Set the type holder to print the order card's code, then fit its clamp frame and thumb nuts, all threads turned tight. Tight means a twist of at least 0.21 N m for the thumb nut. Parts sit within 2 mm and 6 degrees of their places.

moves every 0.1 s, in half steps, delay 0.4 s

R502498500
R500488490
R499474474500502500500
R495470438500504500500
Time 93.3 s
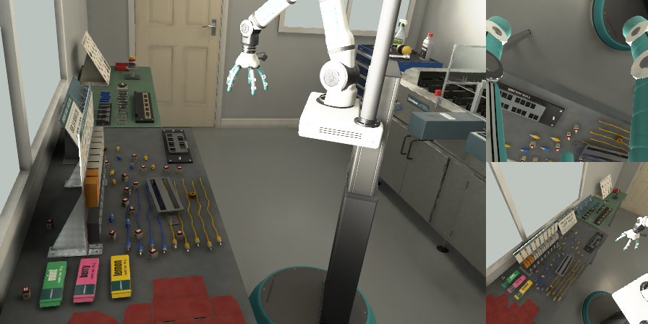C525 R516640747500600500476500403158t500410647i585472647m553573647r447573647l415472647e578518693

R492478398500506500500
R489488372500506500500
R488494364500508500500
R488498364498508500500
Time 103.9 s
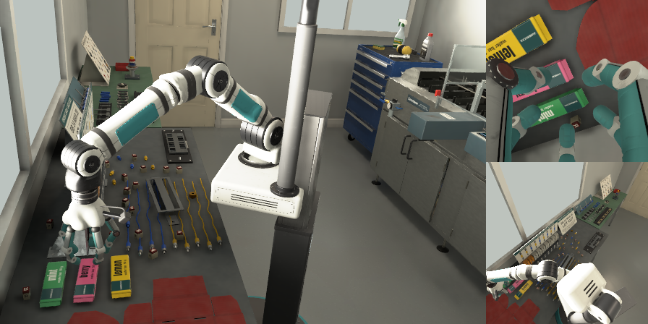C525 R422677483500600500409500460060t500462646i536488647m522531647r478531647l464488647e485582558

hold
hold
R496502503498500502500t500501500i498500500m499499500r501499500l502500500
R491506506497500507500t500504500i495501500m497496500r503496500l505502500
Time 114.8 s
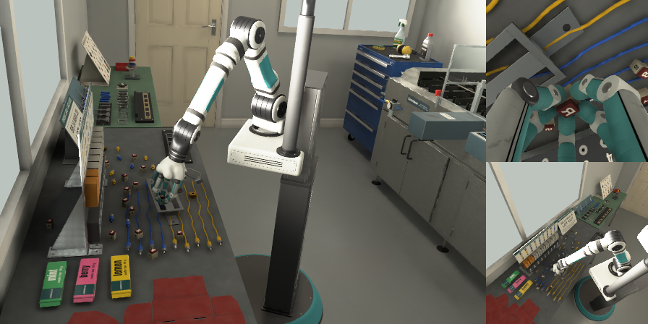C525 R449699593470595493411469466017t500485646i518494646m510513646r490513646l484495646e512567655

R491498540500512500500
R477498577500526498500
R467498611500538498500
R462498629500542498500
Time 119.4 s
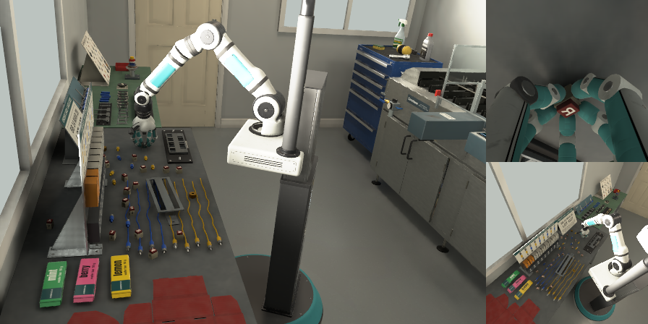C525 R406715739497597522478478595020t500484646i520494646m511515646r489515646l482494646e478581708

R502474500t500487501i512496501m508511501r492510501l488496501
R502458498t500491500r494508500
R507438484i504499500m503504500l494498500
R516430463498502498500
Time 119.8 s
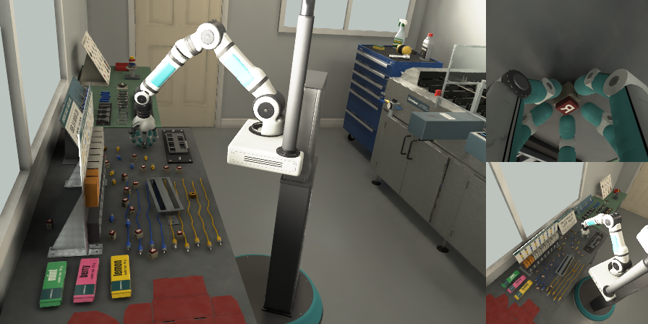C525 R406714739497597522478478595035t500475646i527491646m515521646r485521646l476492646e478581708

R529450426493502497500t500499500i499500500
R540480391489504498500
R547496374489504498500
R548498370489504498500
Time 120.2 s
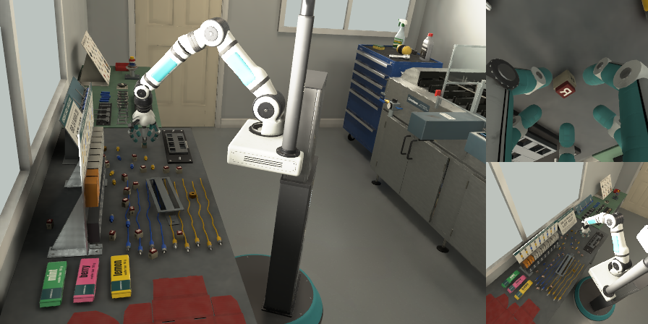C525 R406705738497597522478478595060t500462647i538488647m523531647r478530647l464488647e483577706

R548498370487504498500
R548498370487504498500
R550500369487504498500
R550500369487504498500
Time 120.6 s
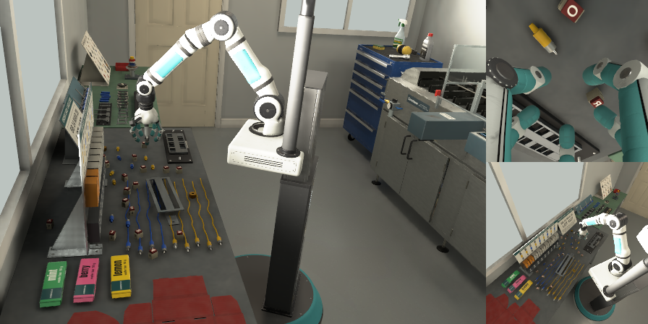C525 R414699717499599516480484597062t500461646i537488647m523531647r477531646l463488647e491570698

R548498370487504498500
R548498370487504498500
R548500370487504498500
R548500370487504498500
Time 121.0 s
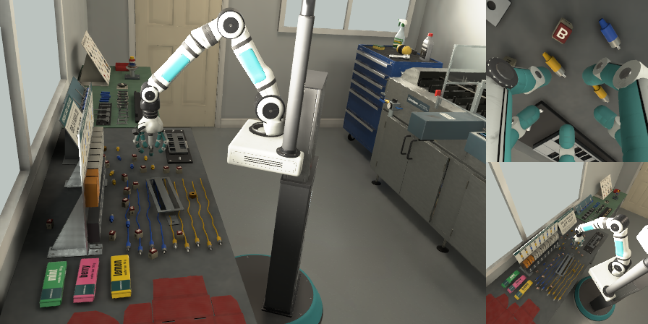C525 R422699691500600510482490598062t500461646i537488647m523531647r477531646l463488647e497566688

R548498370487504498500
R548498370488504500500
R548500368488504500500
R548500368487504498500
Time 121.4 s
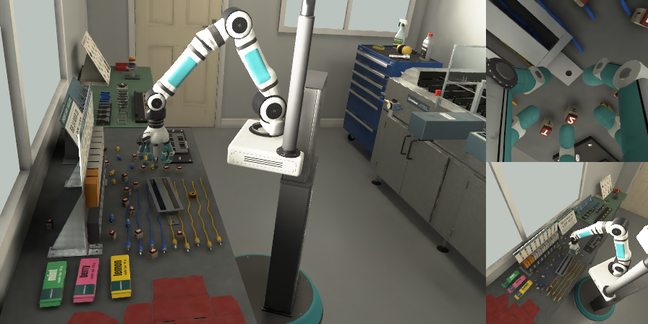C525 R432699662501600502485498599062t500461646i537488647m523531647r477531646l463488647e502564680

R548498368486504499500
R548498370486504499500
R548498370488504500500
R548500368488504500500
